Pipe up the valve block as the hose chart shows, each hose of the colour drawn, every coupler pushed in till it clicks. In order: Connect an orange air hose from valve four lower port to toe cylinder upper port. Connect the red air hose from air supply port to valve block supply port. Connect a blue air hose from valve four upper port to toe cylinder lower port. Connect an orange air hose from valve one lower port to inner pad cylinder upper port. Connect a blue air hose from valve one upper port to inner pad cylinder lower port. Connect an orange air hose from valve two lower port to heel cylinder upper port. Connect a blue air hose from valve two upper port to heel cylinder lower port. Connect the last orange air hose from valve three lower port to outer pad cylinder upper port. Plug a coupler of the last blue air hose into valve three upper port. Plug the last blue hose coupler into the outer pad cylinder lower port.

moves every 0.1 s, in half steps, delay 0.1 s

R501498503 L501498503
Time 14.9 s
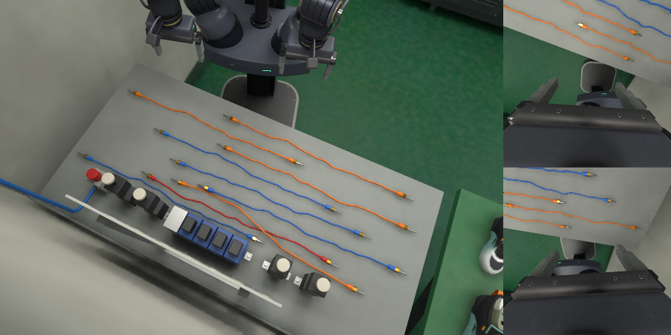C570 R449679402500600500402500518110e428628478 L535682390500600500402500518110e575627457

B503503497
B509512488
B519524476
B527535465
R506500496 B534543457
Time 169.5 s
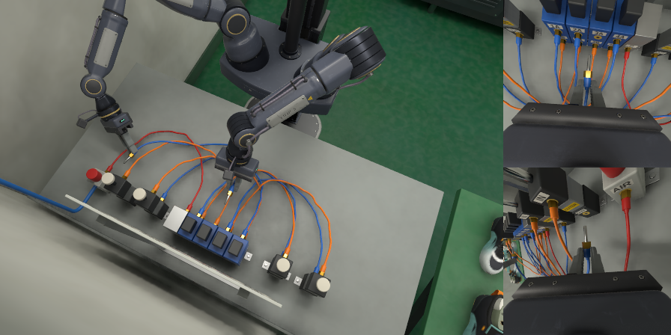C570 R402743352538570439432565533013e409668451 L482730319485592465409500540013e554645371

R527548461497500497500 L484548475
R532542465 L493542480
R528536472 L495534485
R519520484 L498520493
hold
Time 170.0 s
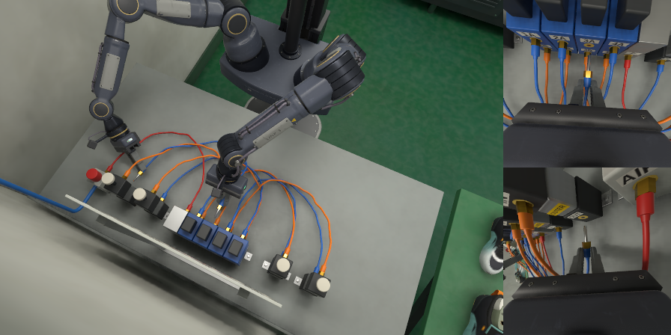C570 R407754344540567438434568531013e407675445 L477740313484592465409500542013e549651367

R504498501
hold
hold
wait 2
R504498501
R506498500 L504500500
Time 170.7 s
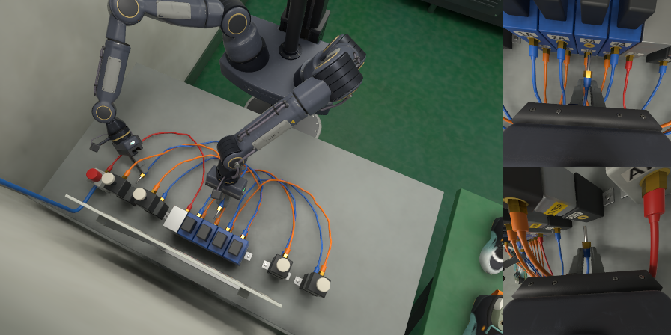C570 R408755343540567438434568531013e407676444 L477741313483592465409500542013e549652367

hold
hold
R502496501 L504498501
hold
R502498501500498500500
R501498498503496499500 L501498498
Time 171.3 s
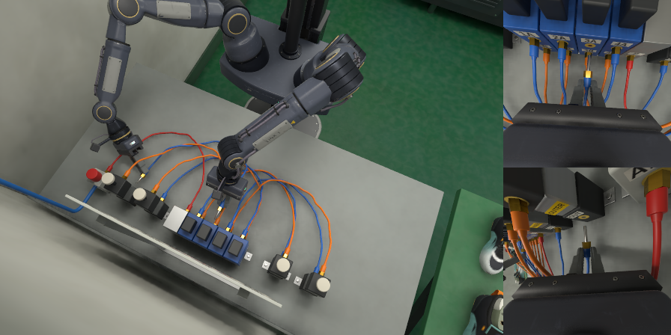C570 R408755343540567438434568531013e407676444 L478742312483592465409500542013e549652367

R500496496505494498500 L500498494
R497494492508492497500 L498500493
R497496492508492497500 L498500493
R495496490505494498500 L497500490
R496496488503496499500 L497498486
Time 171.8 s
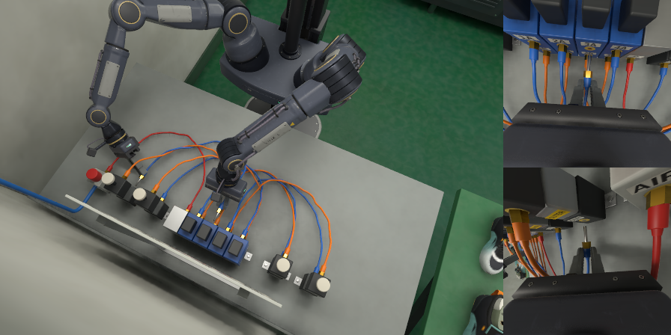C570 R407755341545569444434568531013e408678438 L477742311483592465409500542013e548653366

R494498487 L497498486
R496498488 L496498488
R498498493 L498498493
R500498496
L502498501
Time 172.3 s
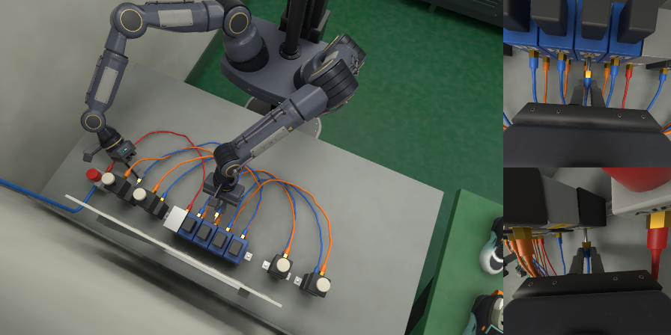C570 R406755338546570445434568531013e409680435 L475742307484592465409500542013e547655364

hold
hold
R501496498
R498494495
R497494492
R495496490
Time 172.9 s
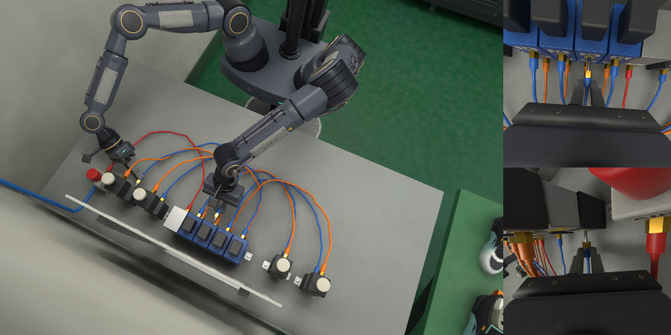C570 R405754337547570445434568531013e409681434 L475742307483592465409500542013e547655364

hold
hold
hold
R500496496499502502514 L502500501500502500500
hold
hold
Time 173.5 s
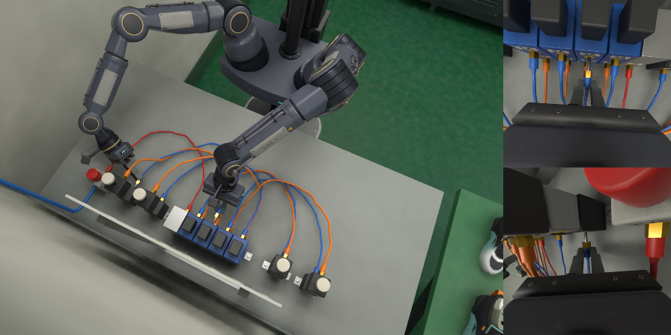C570 R405754337547570446434568531013e409682433 L475742307483592465410500543013e547655364

L502498501
hold
hold
R500496504497502501500
R499494508492506503500
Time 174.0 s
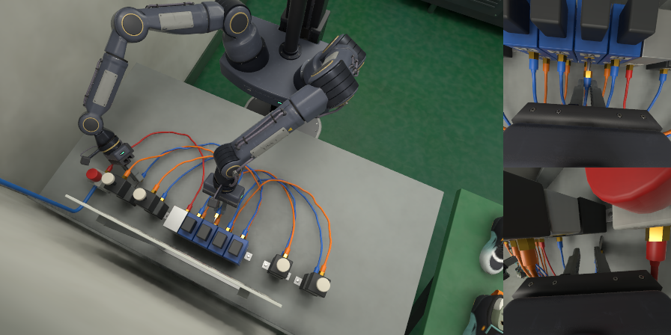C570 R404754336546570446434568531027e409682433 L475742307483592465410500543013e547655364

R498492512490510505500
R498492512492510503500
R498494510495506502500
hold
hold
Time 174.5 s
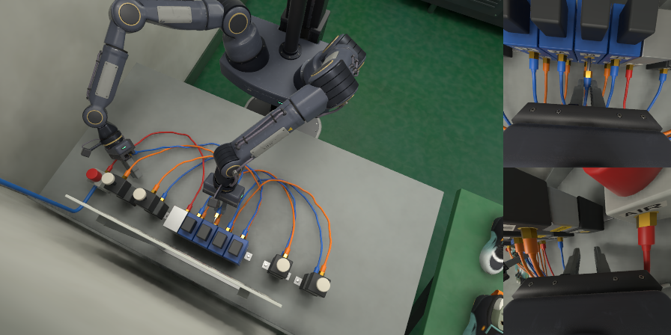C570 R403753338541567438434568531027e408678439 L475742307483592465410500543013e547655364

hold
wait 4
L498498493
L493498485
L490498475
L486498469
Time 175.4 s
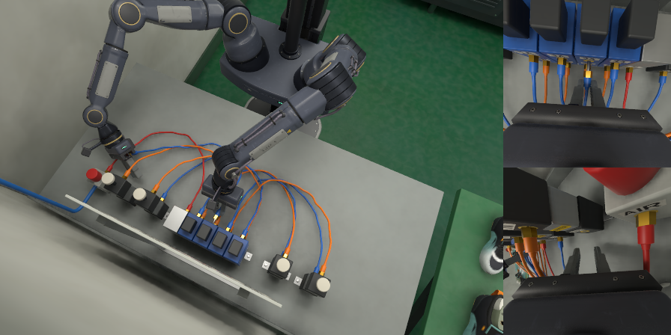C570 R403753338541567438434568531027e408678439 L474742305484592465410500543013e546657363

L486498465
L484496462
L486496465
hold
hold
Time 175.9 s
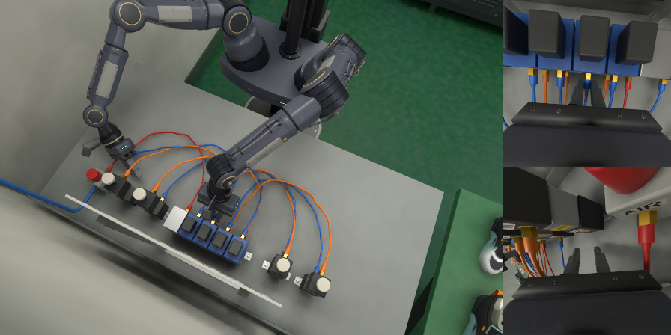C570 R404753338541567438434568531027e408679439 L472742301485593467410500543013e543662361

L495496485
L498496493
L504496501
L503496503
L503496503
hold
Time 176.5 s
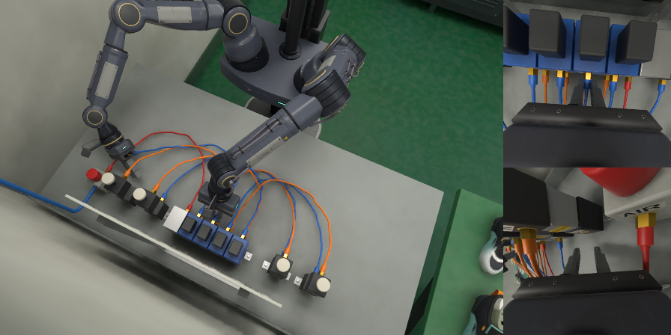C570 R403753338541567438434568531027e408679439 L472742301484592466410500543013e544660361

hold
hold
L503496503498500499513
hold
hold
L503496503499500502500
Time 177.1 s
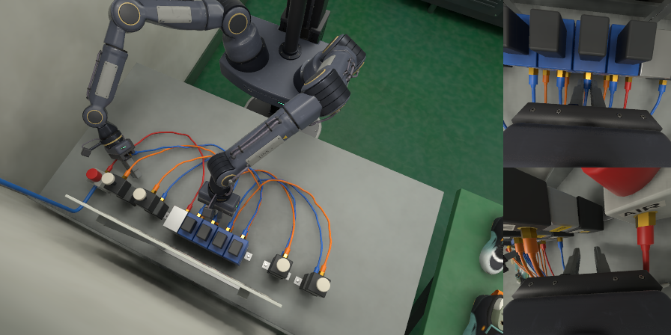C570 R403753338541567438434568531027e408678439 L472742301484592465409501542013e544660362

hold
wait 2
R502498501
hold
hold
R487478512 L504478506
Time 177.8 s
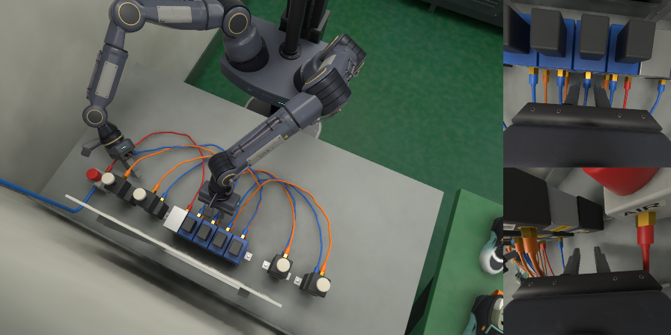C570 R403753338541567438434568531027e408678439 L472742301483592464409500542026e544660362

R475454527499502502500 L507456511500500500508
R476432542500506504500 L515442523e524472511
R487420551502508505500 L528444534
R501410554503512508500 L543450544
R512410554507518511500 L551456551500500500540
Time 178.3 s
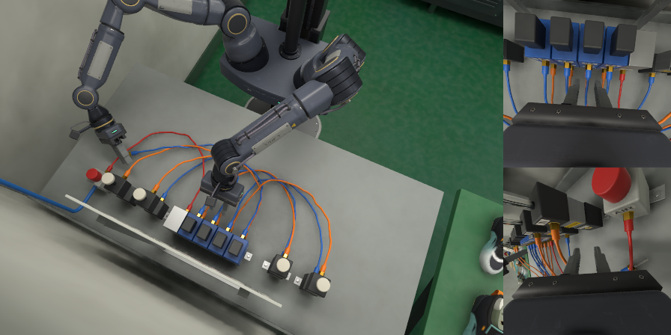C570 R398739347536569437434566535027e409668447 L476731306483592464409500542034e549653365

R515420551510524514500 L561456547500500500540
R515440540511528517500 L566454536500500500540
R512468524513530516500 L570454518502500501540
R510484514515532516500 L574452507503500499533
R509496510515532516500 L576454497
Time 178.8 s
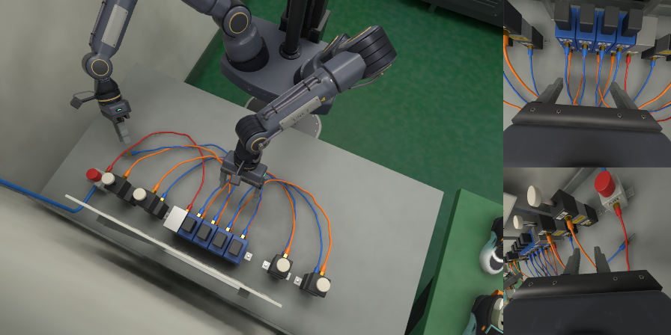C570 R402724357509579439437552558027e427643457 L494718315483592465410500543105e567639375

R507496509515532516500 L577452495500500500500
R509496510518532515500 L577452495
R510496508518532513500 L575452494
R508496507519532512500 L573452493
R507496509519532512500 L570456495
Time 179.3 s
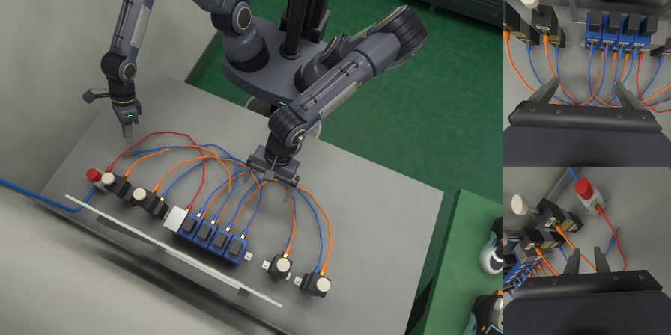C570 R403723359482587454452534581027e441635450 L513706313483592464410500543110e582634384

R507498509520534510500 L557464496
R507498509520534510500 L541472498
R505498508521534508500 L522484500
R507500509521532506500
R507518509519532505500
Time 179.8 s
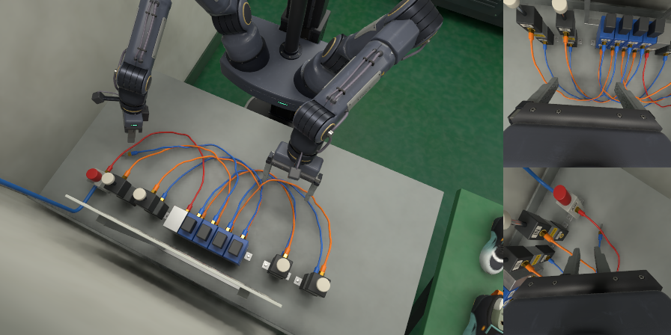C570 R405723361465591478476515596027e451634439 L522700313483592465410500543110e587632388

R507540509519530505500
R503566508516522504500
R502586505510514502500
R501598503506510500500
R501592503504508500500e490542447
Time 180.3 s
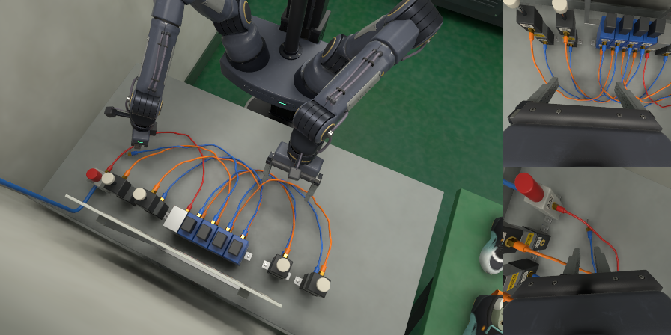C570 R406741362460592496494502600027e454641423 L522700313483592465410500543110e587632388

R501580503
R501564503503502499500
R501536503
R502512501500502500500
hold
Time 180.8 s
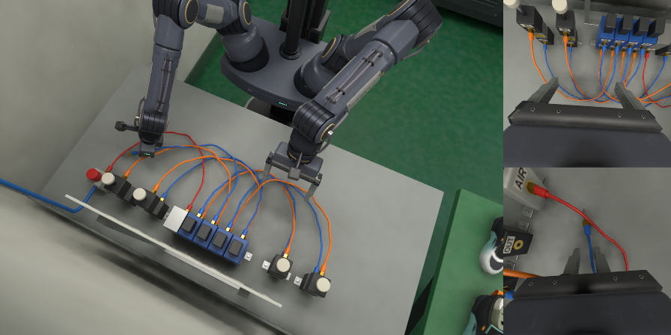C570 R406754362461592499497500600027e452647416 L522700313483592465410500543110e587632389

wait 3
R499498502
L499498502
hold
R499500502
hold
hold
R497504507500492500497
R493512512500484500500
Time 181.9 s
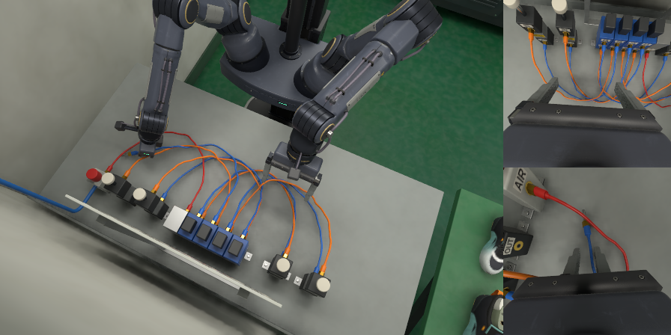C570 R405755362461592498495500600027e452647416 L522700313483592465410500543110e586632388

R492516514500480500500
R493520512500480500500
R496524509500488500500
R498528506500496500514
R499518502
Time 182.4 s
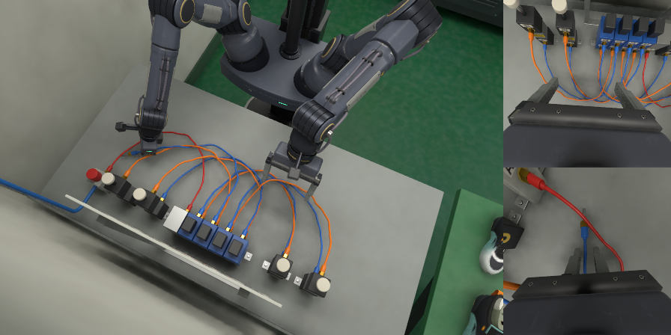C570 R404761365461592493483500599024e450649416 L522700313483592465410500543110e586632388

R502508501
hold
hold
hold
hold
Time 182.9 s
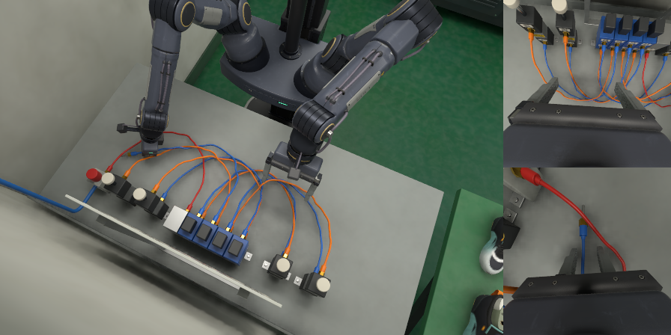C570 R404762365461592493483500599038e450649415 L522700313483592465410500543110e586632388

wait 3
R497498501500500500487
R487498499
R473498498
R467498496
R467500496
R471500498
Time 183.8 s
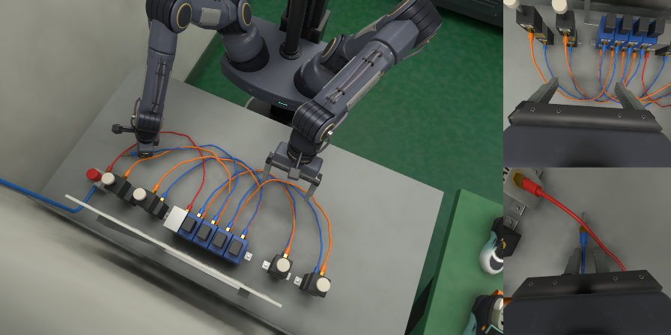C570 R399762364461592493483500599025e446651415 L522700313483592465410500543110e586632388

R473502498
R483504500
hold
R497502503500500500476
hold
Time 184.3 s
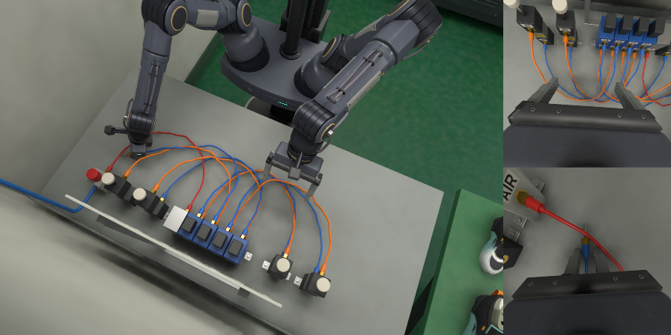C570 R395762363462592493483500599025e444653416 L522700313483592465410500543110e586632388

hold
hold
hold
hold
hold
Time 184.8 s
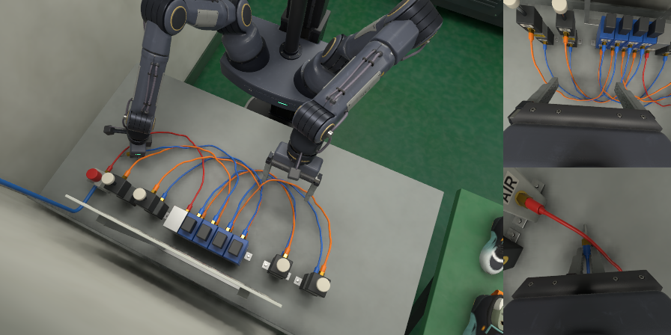C570 R394762363461592493483500599013e444653416 L522700313483592465410500543110e586632388

hold
R512500502500488500500
R523496502500476500500
R533494502500470500500
R533490502498468499500
R534486500496466499500
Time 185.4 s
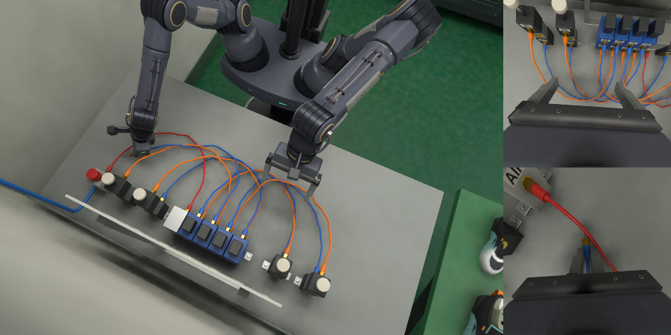C570 R398762363462592488470500595013e444650418 L522700313483592465410500543110e586632388

R525484501491466496500
R516480497486468492500
R508478497482468487500
R504476495480468484500
R502474494480468484500
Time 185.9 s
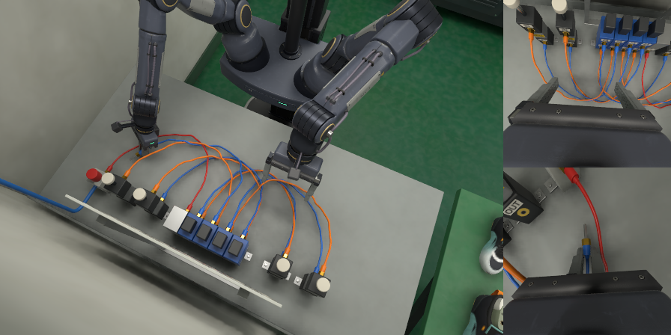C570 R403757362475591468441513580013e434646434 L522700313483592465410500543110e586632388

R504474495480468484500
R505474493481468482500
R504476491480468480500
R502478488481470476500
R504482482480476473500
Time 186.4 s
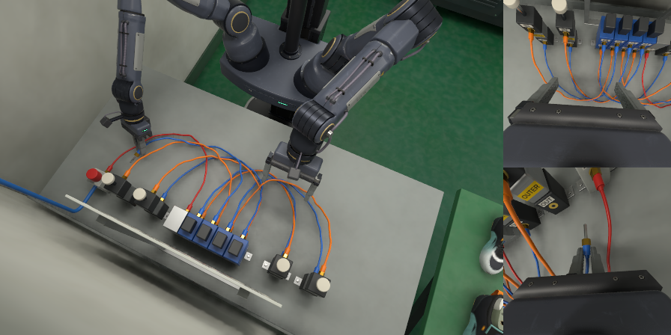C570 R404751360502586449426535557013e416656453 L522700313483592465410500543110e586632388

R505484476479478471500
R505486474480480469500
R505490474482482470500
R513506466485486473500
R520522458488490481500e473578475
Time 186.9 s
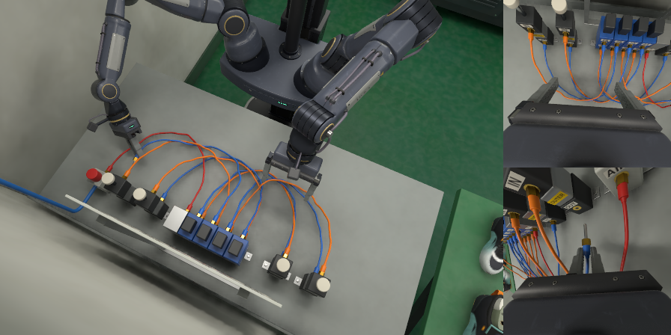C570 R405748354530574440429560537013e405672459 L522700313483592465410500543110e586632388

R523534455493494489500e484564464
R522532464e494538464
R517520479
hold
hold
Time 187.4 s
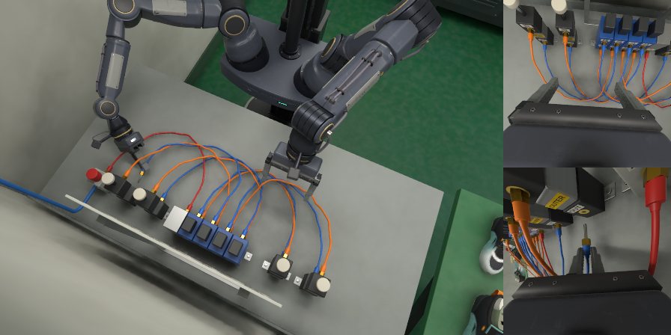C570 R409755345540567438434568531013e401685452 L522700313483592465410500543110e586632388

hold
hold
R501500498495504502500
R500500496492510505500
R500500496490512505500
R500498496490510505500
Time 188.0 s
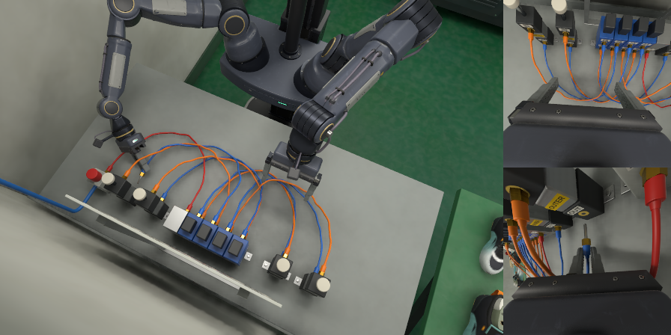C570 R409755344535565432434568531013e401685454 L522700313483592465410500543110e586632388

R501500498492506503500
hold
R502498501
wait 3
R497496492
R493494485
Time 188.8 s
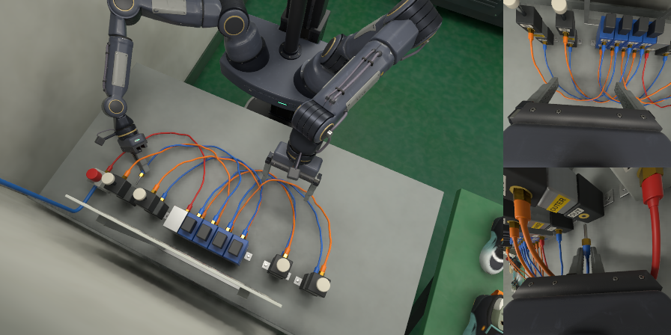C570 R409755343532563429433568531013e401686456 L522700313483592465410500543110e586632388

R494496483
R495498485
R497498492
hold
hold
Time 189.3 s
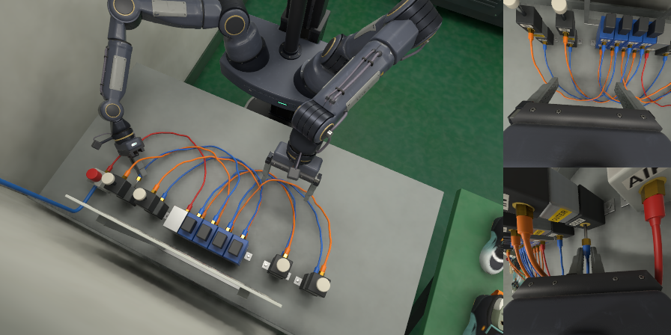C570 R407755340532563429434568531013e401687452 L522700313483592465410500543110e586632388

R498498493
R494498483
R486496474
R485496471
R482496463
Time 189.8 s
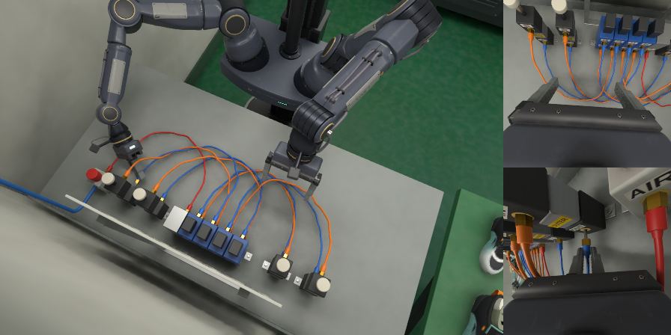C570 R406755337534564431434568531013e402689448 L522700313483592465410500543110e586632388

R477494459
R482494470497504501500
R485494477
hold
R493492491
